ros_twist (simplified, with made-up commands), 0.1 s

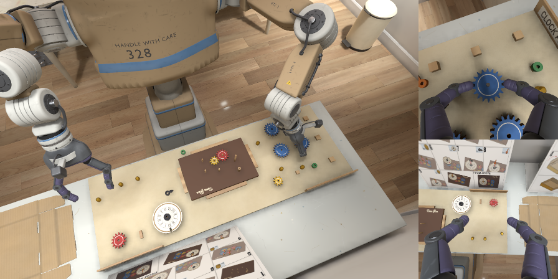R 457 -278 1069, 50 0 -87, 0 -100 0, 72, tips 0 -44 146, 0 44 147. L 450 402 847, 16 48 -86, 95 -32 0, 51, tips 0 35 133, 0 -33 132. Base. Camera 700 -41 1651, -42 13 -90, 34 94 -2

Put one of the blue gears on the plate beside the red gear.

right_twist: {linear: {x: 0.000, y: 0.000, z: 0.000}, angular: {x: 0.00, y: 0.00, z: 0.00}}
right_gripper: {position: 0.072}
right_thumb: {thumb_x: 0.000, thumb_y: 0.000, thumb_z: 0.000}
right_index: {index_x: 0.000, index_y: 0.000, index_z: 0.000}
left_twist: {linear: {x: 0.000, y: 0.001, z: -0.005}, angular: {x: 0.00, y: 0.00, z: 0.00}}
left_gripper: {position: 0.049}
left_thumb: {thumb_x: 0.000, thumb_y: 0.001, thumb_z: 0.029}
left_index: {index_x: 0.000, index_y: 0.022, index_z: 0.005}
cmd_vel: {linear: {x: 0.000, y: 0.000}, angular: {z: 0.00}}
